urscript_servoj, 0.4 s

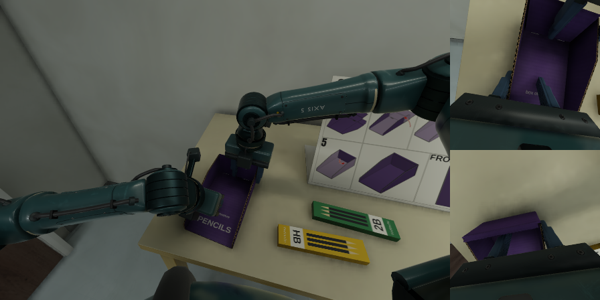R joints 105 38 -113 107 -87 74 -79, 446 -156 896, 6 -3 -100, -56 -83 -1, 59. L joints 68 22 -85 121 41 -80 62, 401 -41 877, 45 -34 -83, -58 -82 2, 50. Torso joints 350. Base. Camera 110 -18 1288, 75 -17 -64, -22 -98 0
servoj([1.8297, 0.6653, -1.9652, 1.8751, -1.5104, 1.2972, -1.3717]) # right
rq_move(119) # right
servoj([1.1891, 0.3882, -1.4819, 2.1092, 0.7231, -1.3888, 1.0877]) # left
rq_move(139) # left
set_torso([0.350])
set_base([0.000, 0.000, 0.0000])

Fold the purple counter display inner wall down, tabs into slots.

servoj([1.7926, 0.6420, -2.0147, 1.8412, -1.5634, 1.2407, -1.3564]) # right
rq_move(120) # right
servoj([1.1843, 0.3770, -1.5025, 2.0832, 0.7277, -1.3931, 1.0716]) # left
rq_move(141) # left
set_base([0.000, 0.000, 0.0001])
